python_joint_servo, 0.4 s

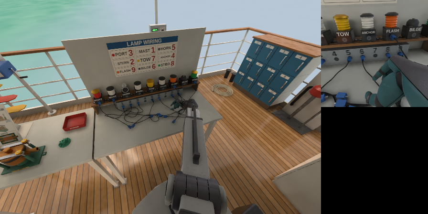R joints 38 78 84 50 -50 -18, 651 -279 96, 33 55 -77, 86 -51 1, 14, tips 15 25 122, 15 71 123, 6 37 87, -8 31 78, -18 32 70. Torso joints 674. Base. Camera 27 134 836, 64 -31 -71, -44 -90 0
arm.servo_j([0.668, 1.369, 0.084, 0.872, -0.872, -0.309])
arm.gripper.move(0.014)
arm.move_thumb(0.015, 0.025, 0.122)
arm.move_index(0.015, 0.071, 0.123)
arm.move_middle(0.006, 0.037, 0.087)
arm.move_ring(-0.008, 0.031, 0.078)
arm.move_little(-0.018, 0.032, 0.070)
torso.move(0.674)
base.move(0.000, 0.000, 0.000)

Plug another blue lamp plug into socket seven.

arm.servo_j([0.719, 1.334, 0.085, 0.930, -1.001, -0.478])
arm.move_ring(-0.009, 0.031, 0.077)
arm.move_little(-0.018, 0.032, 0.071)
